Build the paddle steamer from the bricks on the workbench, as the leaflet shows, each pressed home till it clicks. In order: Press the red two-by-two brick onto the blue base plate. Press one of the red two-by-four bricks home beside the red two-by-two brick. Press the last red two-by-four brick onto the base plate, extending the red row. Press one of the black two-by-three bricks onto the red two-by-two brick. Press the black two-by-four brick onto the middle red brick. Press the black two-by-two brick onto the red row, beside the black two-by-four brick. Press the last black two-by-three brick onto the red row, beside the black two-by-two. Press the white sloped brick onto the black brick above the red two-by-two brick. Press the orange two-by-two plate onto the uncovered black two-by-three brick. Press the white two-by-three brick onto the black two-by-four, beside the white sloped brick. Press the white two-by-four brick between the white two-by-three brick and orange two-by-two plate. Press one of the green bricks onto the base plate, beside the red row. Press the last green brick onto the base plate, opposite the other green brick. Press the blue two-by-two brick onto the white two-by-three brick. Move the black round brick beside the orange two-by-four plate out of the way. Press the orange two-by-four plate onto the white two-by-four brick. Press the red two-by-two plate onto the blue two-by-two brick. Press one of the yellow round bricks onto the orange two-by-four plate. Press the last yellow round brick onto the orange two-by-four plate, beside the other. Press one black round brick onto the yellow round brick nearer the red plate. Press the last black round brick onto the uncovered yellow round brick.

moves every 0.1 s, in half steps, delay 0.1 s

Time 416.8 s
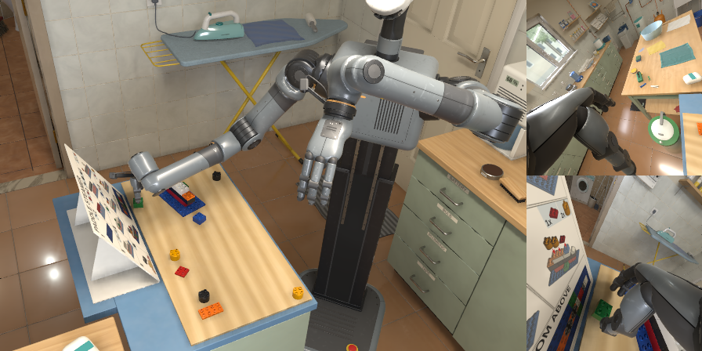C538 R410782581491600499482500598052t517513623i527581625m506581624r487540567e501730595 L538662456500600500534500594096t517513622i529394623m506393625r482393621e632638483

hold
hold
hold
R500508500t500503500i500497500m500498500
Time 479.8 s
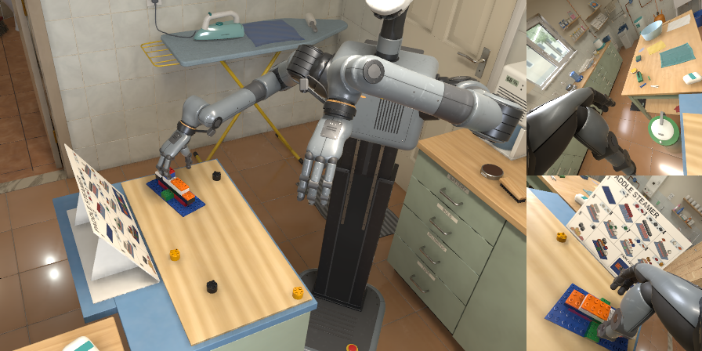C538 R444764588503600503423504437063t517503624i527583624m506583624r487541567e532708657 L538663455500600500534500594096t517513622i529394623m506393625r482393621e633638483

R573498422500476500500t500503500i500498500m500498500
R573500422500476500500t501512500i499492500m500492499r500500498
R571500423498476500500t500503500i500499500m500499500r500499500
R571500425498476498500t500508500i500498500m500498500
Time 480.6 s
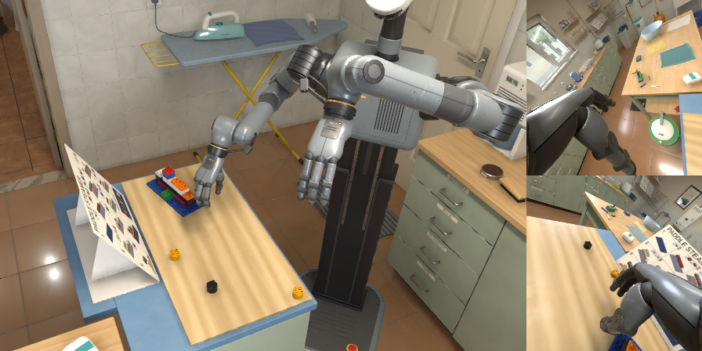C538 R476764555501600502450502414052t517513624i527581625m506581625r487540566e532713653 L538663455500600500534500594096t517513622i529394623m506393625r482393621e633638483

R571500425498476500500
R573500424500476498500
R573498424500476498500
R571498425498476500500
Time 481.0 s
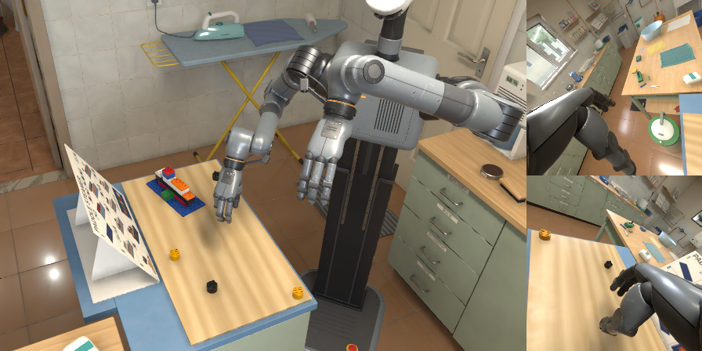C538 R491764539501600502465502406053t517512624i527581625m506581625r487540566e527719647 L538663455500600500534500594096t517513622i529394623m506393625r482393621e633638483

R573500424498476500500
R573500424498476498500
R573498424498476498500
R571498425498476500500
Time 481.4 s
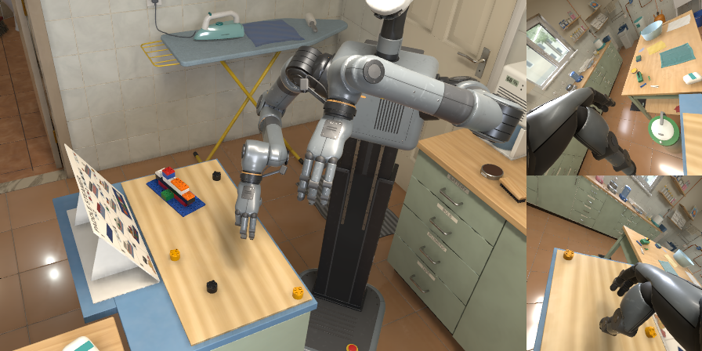C538 R505764524500600502480501402053t517512624i527581625m506581625r487540566e521726635 L538663455500600500534500594096t517513622i529394623m506393625r482393621e633638483

R573500424498476500500
R573502424498476498500
R574506426500476498500
R570522429500476498500
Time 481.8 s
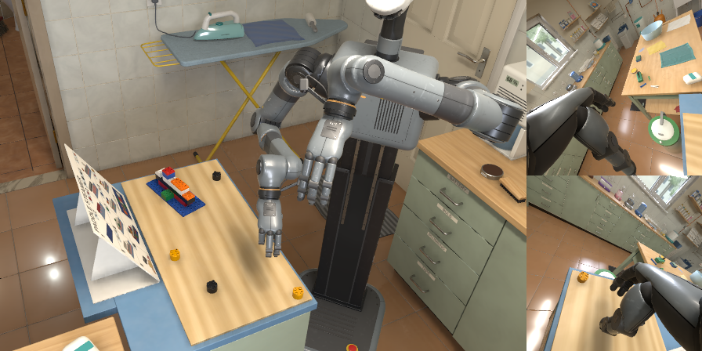C538 R523765506500600501500501400053t517512624i527581625m506581625r487540566e516733619 L538663455500600500534500594096t517513622i529394623m506393625r482393621e633638483

R566538430498478498500
R558552440498482498500
R548560450498484498500
R533556466498490500500
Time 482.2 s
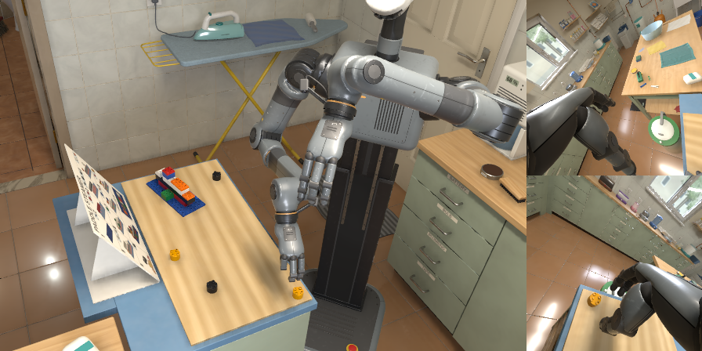C538 R536774492500600501516501401053t517512624i527581625m506581625r487540567e516737603 L538663455500600500534500594096t517513622i529394623m506393625r482393621e633638483

R522544479498494500500
R510530492498496498500
R502518498
R498510500
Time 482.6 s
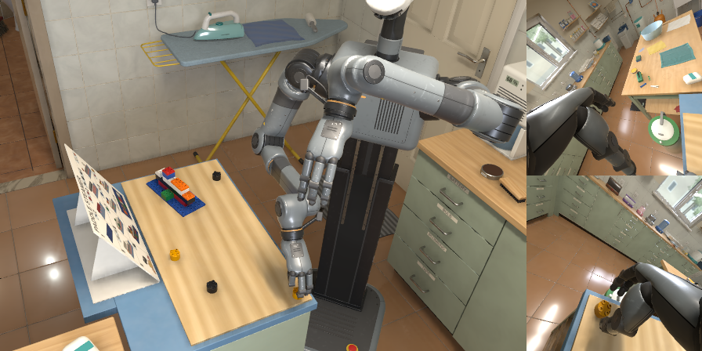C538 R540782487500600500521500402053t517512624i527581625m506581625r487540567e518738598 L538663455500600500534500594096t517513622i529394623m506393625r482393621e633638483

R500502500
hold
hold
hold
Re528508504
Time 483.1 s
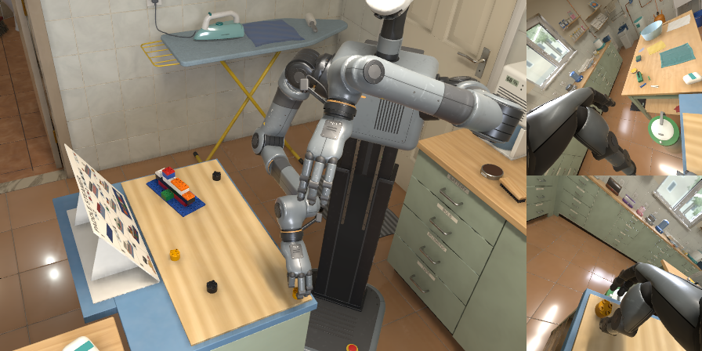C538 R540783487500600500520500402053t517512624i527581625m506581625r487540567e518738598 L538663455500600500534500594096t517513622i529394623m506393625r482393621e633638483

Re559516505
Re573516504
R500498500e574514500
R500498498e575510496
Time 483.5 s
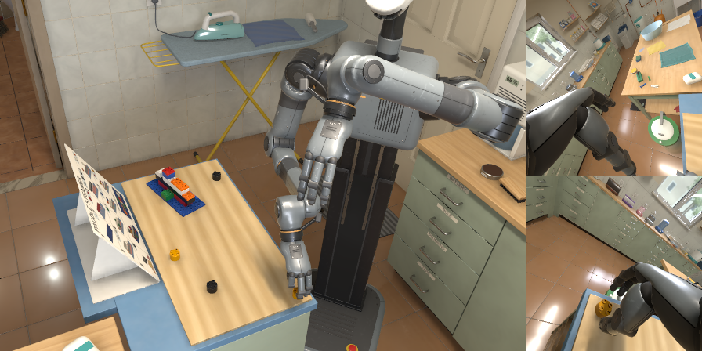C538 R540783487501600500520499402053t517512624i527581625m506581625r487540567e528741599 L538663455500600500534500594096t517513622i529394623m506393625r482393621e633638483

Re572506494
hold
Re518500498
hold
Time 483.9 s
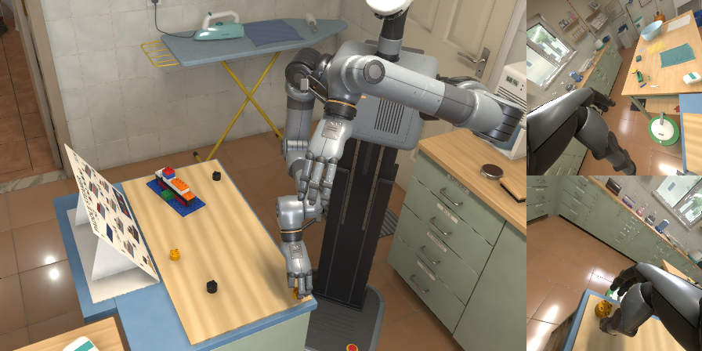C538 R540783487500600500520500402053t517512624i527581625m506581625r487540567e541742598 L538663455500600500534500594096t517513622i529394623m506393625r482393621e633638483

hold
hold
R500508500t500503500i500498500m500497500e493500504
R500520500500502500500t500506500i500495500m500495500e483500506
